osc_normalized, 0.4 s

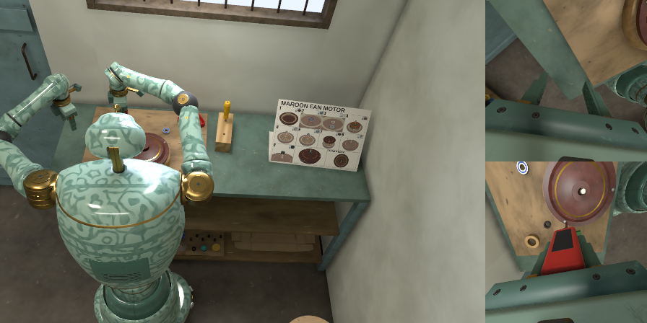R 523 51 258, 0 0 -100, -99 -11 0, 42. L 522 273 202, 1 0 -100, -76 -65 0, 62. Base. Camera -710 -195 1547, 60 -14 -79, -8 -99 11

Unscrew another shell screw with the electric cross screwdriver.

[-0.430, -0.218, 0.057, 0.004, 0.001, -0.055, 0.42, 0.000, 0.000, 0.000, 0.000, 0.000, 0.000, -0.13, 0.000, 0.000, 0.000]
